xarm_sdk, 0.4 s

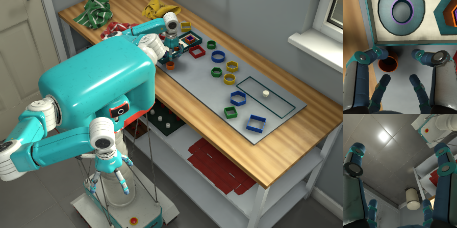R 431 -241 387, 0 0 -100, 0 100 0, 126, tips 0 -73 123, 72 0 123, 0 72 123, -72 0 123. L -156 539 76, 0 1 -100, -66 75 1, 53, tips 0 33 123, 33 0 123, 0 -33 123, -33 0 123. Base. Camera 1082 -559 1459, -50 44 -75, 67 74 -2
right.set_servo_cartesian([430.6, -241.3, 387.4, 179.9, 0.2, -180.0])
right.set_gripper_position(850)
right.move_thumb(0.0, -72.6, 123.2)
right.move_index(72.4, 0.0, 123.3)
right.move_middle(0.0, 72.4, 123.3)
right.move_ring(-72.4, 0.0, 123.3)
left.set_servo_cartesian([-156.5, 538.6, 75.7, 179.4, 0.3, -138.3])
left.set_gripper_position(354)
left.move_thumb(0.0, 33.3, 123.2)
left.move_index(33.2, 0.0, 123.4)
left.move_middle(0.0, -32.7, 123.3)
left.move_ring(-33.1, 0.0, 123.3)
base.move(0.0, 0.0, 0.0)

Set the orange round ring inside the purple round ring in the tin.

right.set_servo_cartesian([430.6, -241.1, 387.4, 179.9, 0.2, -180.0])
right.move_thumb(0.0, -72.5, 123.2)
left.set_servo_cartesian([-137.5, 511.5, 65.3, 180.1, 0.2, -139.0])
left.set_gripper_position(357)
left.move_thumb(0.0, 32.7, 123.5)
left.move_index(32.6, 0.0, 123.6)
left.move_middle(0.0, -33.0, 123.4)
left.move_ring(-32.5, 0.0, 123.6)
